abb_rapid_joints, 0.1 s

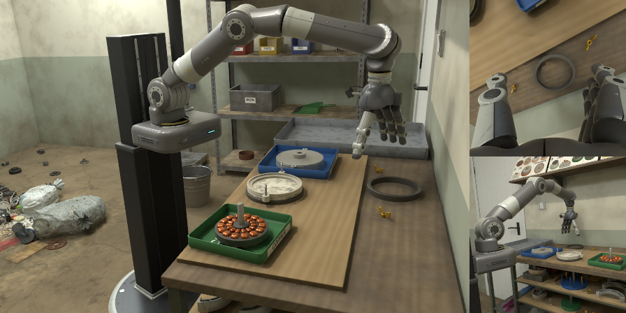R joints -8 49 15 56 -37 89 -88, 745 189 144, 1 2 -100, 13 99 2, 152, tips 0 -93 176, 30 90 178, 0 90 178, -30 91 179. Torso joints 730. Base. Camera 1228 -912 523, -65 69 -33, 74 67 -5
MoveAbsJ [-7.7,49.2,15.2,56.4,-37.3,88.9,-87.9], vmax, fine, tool0;
g_MoveTo 152.3;
Set_thumb [0.0,-93.1,176.0];
Set_index [30.3,90.2,178.0];
Set_middle [0.0,90.4,178.0];
Set_ring [-30.3,90.6,178.6];
Set_torso [729.9];
Set_base [0.0,0.0,0.0];

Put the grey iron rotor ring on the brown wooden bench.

MoveAbsJ [-5.1,40.6,16.3,68.4,-35.0,85.3,-86.3], vmax, fine, tool0;
Set_thumb [0.0,-93.0,176.1];
Set_index [30.3,89.9,178.5];
Set_middle [0.0,91.3,177.6];
Set_ring [-30.3,90.0,178.7];
Set_base [0.1,0.0,0.0];
